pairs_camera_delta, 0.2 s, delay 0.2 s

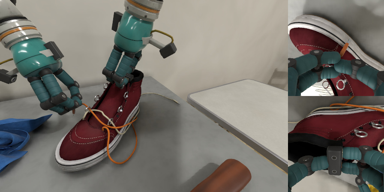R -53 -42 315, -32 66 67, -37 57 -73, 13, tips 0 -16 129, 12 14 130, -12 13 131. L -152 26 287, 42 83 38, -14 -35 93, 0, tips 0 6 129, 12 -3 130, -12 -3 130. Base. Head -12 30. Camera 1060, 0 -86 -50

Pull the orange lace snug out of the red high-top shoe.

R: position x=-29 y=-6 z=+6 rotation rx=-3.3 ry=+6.3 rz=-10.6 grip=-13 thumb thumb_x=+0 thumb_y=+18 thumb_z=-11 index index_x=+0 index_y=-16 index_z=-8 middle middle_x=+0 middle_y=-18 middle_z=-13 | L: position x=-21 y=+2 z=+8 rotation rx=+0.9 ry=-2.3 rz=+1.3 thumb thumb_x=+0 thumb_y=-7 thumb_z=-5 index index_x=+0 index_y=+5 index_z=-3 middle middle_x=+0 middle_y=+6 middle_z=-4 | base forward=+0 left=+0 turn_left=+0.0
